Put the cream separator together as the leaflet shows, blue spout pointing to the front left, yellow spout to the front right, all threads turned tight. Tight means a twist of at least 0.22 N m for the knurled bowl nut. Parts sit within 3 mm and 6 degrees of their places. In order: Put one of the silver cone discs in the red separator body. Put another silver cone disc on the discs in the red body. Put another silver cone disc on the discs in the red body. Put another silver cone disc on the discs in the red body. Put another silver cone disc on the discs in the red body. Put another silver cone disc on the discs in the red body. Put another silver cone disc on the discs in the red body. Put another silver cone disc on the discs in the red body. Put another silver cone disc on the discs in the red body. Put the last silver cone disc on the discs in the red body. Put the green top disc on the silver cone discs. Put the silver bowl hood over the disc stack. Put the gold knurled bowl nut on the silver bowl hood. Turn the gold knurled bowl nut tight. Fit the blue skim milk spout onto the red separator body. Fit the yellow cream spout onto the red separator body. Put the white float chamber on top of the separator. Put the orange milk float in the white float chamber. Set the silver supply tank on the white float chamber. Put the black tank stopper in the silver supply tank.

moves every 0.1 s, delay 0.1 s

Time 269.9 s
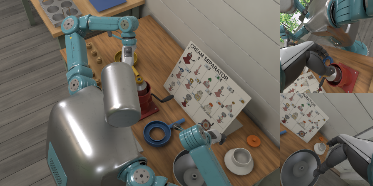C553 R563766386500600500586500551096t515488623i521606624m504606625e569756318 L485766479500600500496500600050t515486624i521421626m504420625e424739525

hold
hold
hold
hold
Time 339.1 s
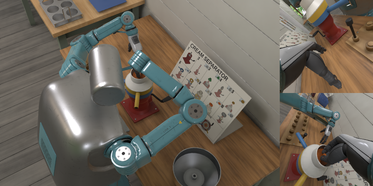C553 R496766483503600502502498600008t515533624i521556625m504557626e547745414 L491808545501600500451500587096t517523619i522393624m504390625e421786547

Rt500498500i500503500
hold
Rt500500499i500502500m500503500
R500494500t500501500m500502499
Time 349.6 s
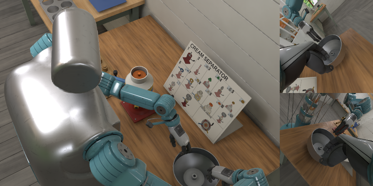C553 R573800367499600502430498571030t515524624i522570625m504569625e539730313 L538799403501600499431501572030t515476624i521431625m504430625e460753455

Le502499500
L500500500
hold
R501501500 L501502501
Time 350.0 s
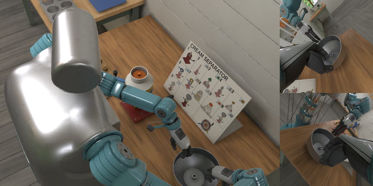C553 R573800367499600501430498572030t515524624i522570625m504569625e539730313 L539800402501600499430501572030t515476624i521431625m504430625e460752455

R501508501 L500508501499499500500
R500516502 L500515501499499499500e499499502
R499520502 L500520501e502497505
R500520501 L500520501
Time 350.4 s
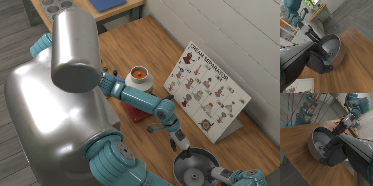C553 R573806367498600502430498572030t515524624i522570625m504569625e539732316 L539807402502600499430502571030t515476624i521431625m504430625e460752456

R500517500 L500517501
R500512500 L500511500
R500506500 L500506499
L500502499
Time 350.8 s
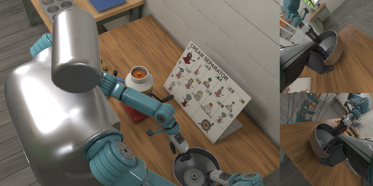C553 R573810367498600502430498571030t515524624i522570625m504569625e539734319 L539811402502600498430502571030t515476624i521431625m504430625e461752455

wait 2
Rt500506500i500496500m500495500 Lt500496500i500504500m500505500
hold
Rt500506500i500496500m500495500 Lt500496500i500504500m500505500
Rt500505500i500496500m500495500 Lt500496500i500504500m500505500
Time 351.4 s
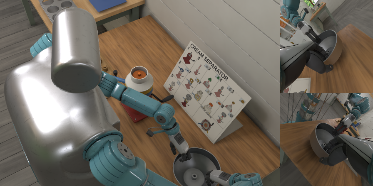C553 R573810368499600502430498572021t515529624i521566625m504565625e539734319 L539811402502600498430502571023t515473624i521434625m504435625e460752455

Rt500504500i500496500m500495500 Li500504500m500505500
Rt500504500i500496500m500495500 Lt500497500i500505500m500505500
Rt500504500i500496500m500495500 Lt500497500i500505500m500505500
Rt500504500i500496500m500495500 Lt500497500i500505500m500505500
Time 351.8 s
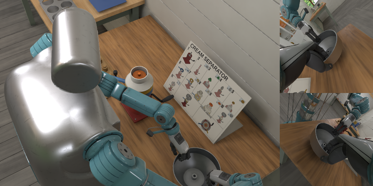C553 R573810368499600502430498572011t515534624i521562625m504559625e539734319 L539811402502600498430502571014t515469624i521440625m504441625e460752455

Rt500505500i500496500m500495500 Lt500496500i500505500m500505500
Rt500505500i500495500m500495500 Lt500496500i500505500m500505500
Rt500501500i500495500m500495500 Lt500496500i500505500m500505500
Rt500499500i500495500m501499500 Lt500496501i500505500m500501500
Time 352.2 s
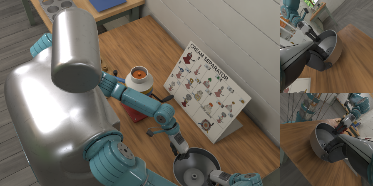C553 R573810367499600502430498572002t515538625i522556625m504554626e539734319 L539811402502600498430503571004t516464624i521446626m504446626e461752455

Ri500495500 Lt500496500i500501499m500500499
Rt500509497i499497498m501497498
Rt501515495i499495497m500494497 Lt500495498i500506498m500505498
Rt502519494i499492496m500493497 Lt500490496i499511497m500507498
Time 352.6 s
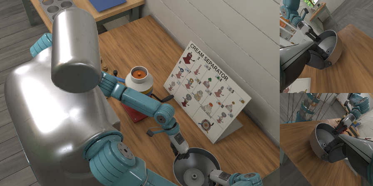C553 R573810367499600501430498572000t515539624i521553625m504553626e539734319 L539811402502600498430502571000t516461625i521447626m504447625e461752455

R500500500 Lt501485494i499514495m501508497
Rt501516494 Li499512495
R500494501i499491496m500492496 L499494502
R498483504 L497483504
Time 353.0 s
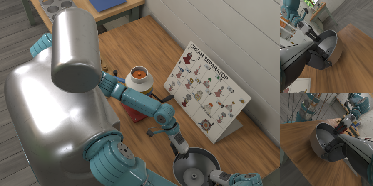C553 R573810368498600502430498571000t515541624i521554625m504554626e539734319 L539810402502600498430502571000t516462624i522449626m505449626e460752455

R494473510 L493472510
R488468519 L488467520
R483467528 L483467529
R480467533 L480469534
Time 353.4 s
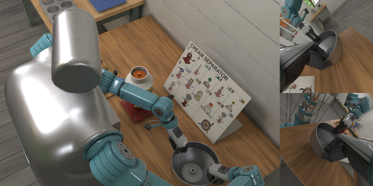C553 R569799373499600501430498571000t515540624i521553625m503554626e539732314 L535799408502600498430503571000t516461624i522449626m505449626e456752465

R479468535 L478470535
R479469535e506494506 L478470535
R478469536 L478470536
R478469536 L478470536
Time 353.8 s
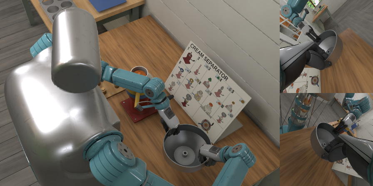C553 R559785390499600501430498571000t515541624i521554625m503554626e541730316 L525785425503600498430503571000t516461624i522449626m505449626e447749479

R478469536 L477470536
R479469536 L478470535
R479469536 L478470535
R479469536 L478470536
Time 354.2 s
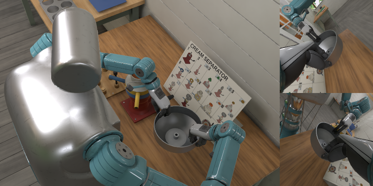C553 R551774403499600501430498571000t515540624i521554625m503554626e544729324 L517773438502600498430503571000t516461624i522449626m505449626e439743491

R478469536 L478470536
R478469536 L478470536
R478469536 L478470536
R479469536 L478471536
